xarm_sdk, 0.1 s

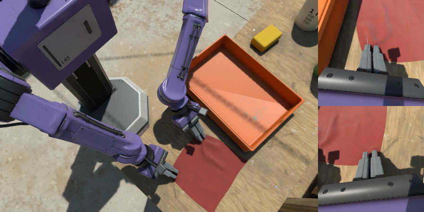R 621 -86 880, 66 21 -72, 31 -95 0, 8. L 610 74 880, 69 -5 -72, -8 -100 0, 7. Camera 654 -139 1683, -26 23 -94, 74 67 -4
right.set_servo_cartesian([620.9, -86.3, 879.6, 179.8, -43.7, 17.9])
right.set_gripper_position(70)
left.set_servo_cartesian([610.0, 74.3, 879.5, -179.8, -43.8, -4.6])
left.set_gripper_position(65)

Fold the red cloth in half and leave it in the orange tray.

right.set_servo_cartesian([621.6, -83.1, 874.5, 180.1, -43.2, 17.9])
right.set_gripper_position(26)
left.set_servo_cartesian([611.5, 72.7, 874.4, -179.9, -43.2, -4.5])
left.set_gripper_position(21)
